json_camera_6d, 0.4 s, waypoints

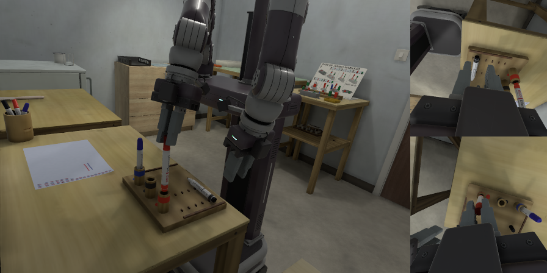R -83 5 564, -23 97 7, -89 -24 39, 13. L 70 83 598, -25 81 53, -79 14 -59, 28. Base. Camera 1155, 10 -93 -35
{"right": {"position": [-0.083, 0.005, 0.564], "rotation": [-0.394, -0.032, -0.918, -0.889, -0.241, 0.390], "gripper": 0.013}, "left": {"position": [0.070, 0.083, 0.598], "rotation": [0.557, 0.565, -0.609, -0.792, 0.141, -0.594], "gripper": 0.028}, "base": [0.000, 0.000, 0.000]}

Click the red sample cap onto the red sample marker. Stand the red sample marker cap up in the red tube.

{"right": {"position": [-0.086, 0.032, 0.574], "rotation": [-0.395, -0.032, -0.918, -0.888, -0.241, 0.390], "gripper": 0.000}, "left": {"position": [0.070, 0.083, 0.598], "rotation": [0.557, 0.565, -0.609, -0.792, 0.141, -0.594], "gripper": 0.028}, "base": [0.000, 0.000, 0.000]}
